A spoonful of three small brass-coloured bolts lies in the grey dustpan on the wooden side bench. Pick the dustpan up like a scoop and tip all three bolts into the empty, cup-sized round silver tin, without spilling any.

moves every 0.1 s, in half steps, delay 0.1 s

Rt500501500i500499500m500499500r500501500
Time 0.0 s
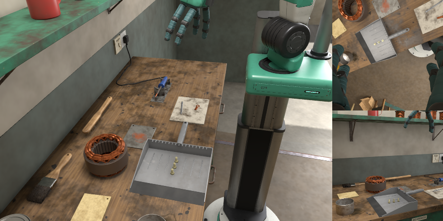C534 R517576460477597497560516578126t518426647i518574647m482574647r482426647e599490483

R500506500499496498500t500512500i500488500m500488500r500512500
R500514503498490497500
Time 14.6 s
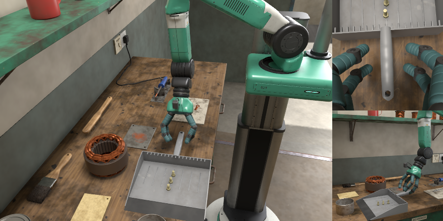C534 R509666445492584446403505522054t519465646i518535647m482534647r482466646e516538479

R500492497529496496500
R499494496529496496500
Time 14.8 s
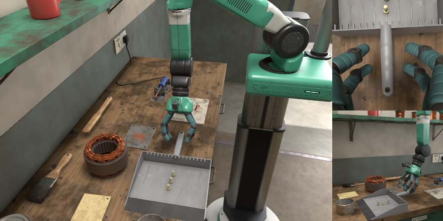C534 R509664446494589455402504521053t519466647i518535647m482534647r482466646e519534476

R499496496526496495500
R498498494520498497500
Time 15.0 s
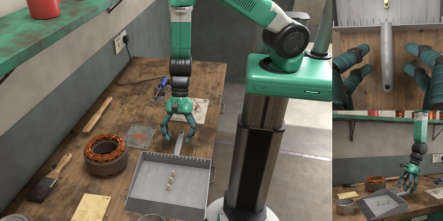C534 R510664445496593464402504520053t519466647i518535647m482534647r482466646e522531471

R500500493514498499500
R500500493509500498500
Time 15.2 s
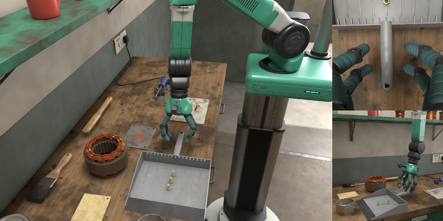C534 R509664445497596471402503520053t519466647i518535647m482534647r482466646e523530467

R499500498504500499500
R500500500
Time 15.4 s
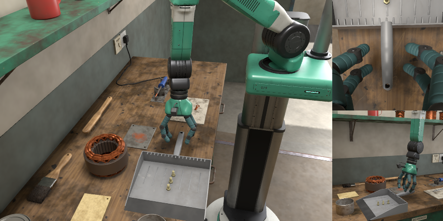C534 R509664444498596473402503520053t519466647i518535647m482534647r482466646e524529465

hold
Rt500502500i500499500m500498500r500501500
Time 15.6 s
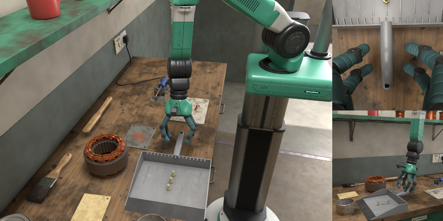C534 R509664445498596474402503519053t519466647i518535647m482534647r482466646e524529465

R500510497t500506500i500495500m500495500r500505500
R500524493498502501500m500495500
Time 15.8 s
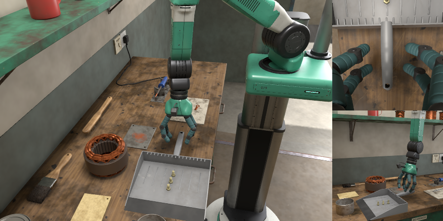C534 R509664445498596473402503519051t519467647i518534647m482533647r482467646e524529465

R500532490t500506500i500495500m500495500r500505500
R500534490t500506500i500495500m500494500r500505500
